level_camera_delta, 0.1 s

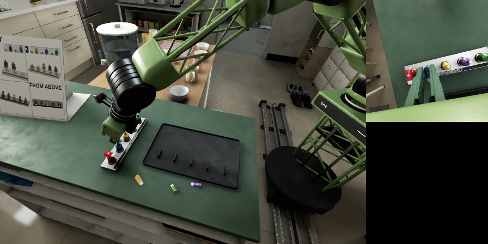R -199 433 360, -39 91 11, 26 0 96, 13. Base. Camera 497, 3 69 72, 100 -4 0

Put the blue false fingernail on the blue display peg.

R498504500498501494497 B500500500
